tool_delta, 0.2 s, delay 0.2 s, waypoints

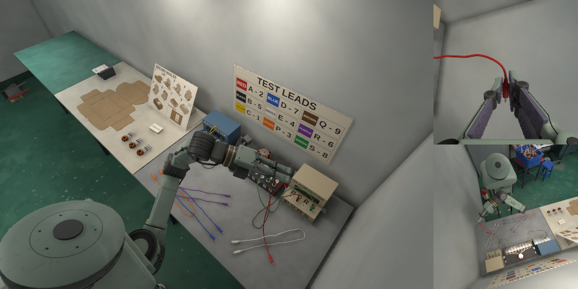R 162 577 358, 93 26 -25, 22 -96 -20, 10. Base. Camera 1122, -3 77 64, 100 4 0

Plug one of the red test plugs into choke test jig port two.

R518599450475508519490 B500500500
